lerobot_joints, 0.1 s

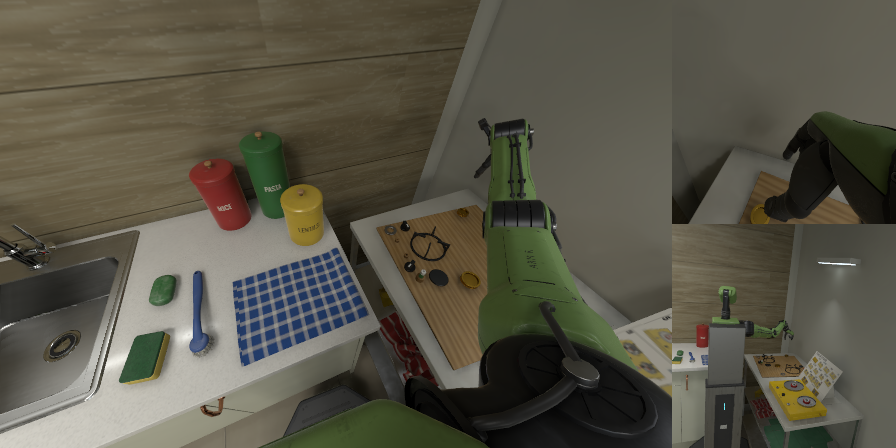R joints 58 47 38 -70 64, 568 -705 1067, 31 -2 -95, -7 -100 0, 36, tips 15 12 124, 15 82 126, 6 43 74, -10 40 66. Torso joints 761. Base. Head -18 48. Camera 125 -25 1515, 64 -21 -74, -31 -95 0
{"j1.pos": 58.4, "j2.pos": 47.1, "j3.pos": 37.6, "j4.pos": -70.4, "j5.pos": 64.5, "grip.pos": 37, "thumb_x.pos": 14.6, "thumb_y.pos": 11.9, "thumb_z.pos": 124.4, "index_x.pos": 15.1, "index_y.pos": 81.5, "index_z.pos": 125.7, "middle_x.pos": 6.0, "middle_y.pos": 43.4, "middle_z.pos": 73.8, "ring_x.pos": -10.2, "ring_y.pos": 40.5, "ring_z.pos": 65.7, "t1.pos": 761.0, "forward.pos": 0.0, "left.pos": 0.0, "turn_left.pos": 0.0, "pan.pos": -18.1, "tilt.pos": 48.0}

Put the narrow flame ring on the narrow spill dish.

{"j1.pos": 58.8, "j2.pos": 47.1, "j3.pos": 37.4, "j4.pos": -70.6, "j5.pos": 64.1, "grip.pos": 37, "thumb_x.pos": 14.6, "thumb_y.pos": 12.0, "thumb_z.pos": 124.4, "index_x.pos": 15.1, "index_y.pos": 81.7, "index_z.pos": 125.8, "middle_x.pos": 5.7, "middle_y.pos": 43.6, "middle_z.pos": 73.3, "ring_x.pos": -10.2, "ring_y.pos": 40.5, "ring_z.pos": 65.8, "t1.pos": 751.5, "forward.pos": 0.0, "left.pos": 0.0, "turn_left.pos": 0.0, "pan.pos": -18.0, "tilt.pos": 48.0}
